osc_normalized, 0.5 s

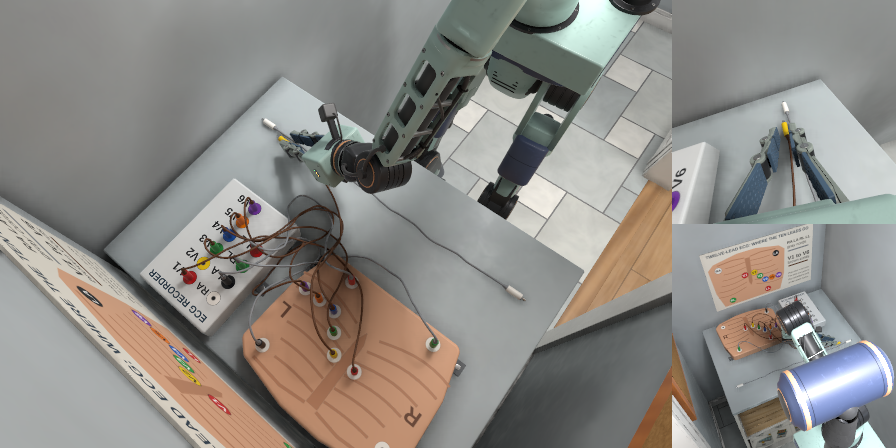R 475 -242 41, -8 -81 -58, -99 10 0, 17. Base. Camera 800 171 828, -28 -28 -92, -61 79 -5

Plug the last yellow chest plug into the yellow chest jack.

[-0.027, -0.109, -0.120, -0.002, -0.006, 0.081, 0.75, 0.000, 0.000, 0.000]
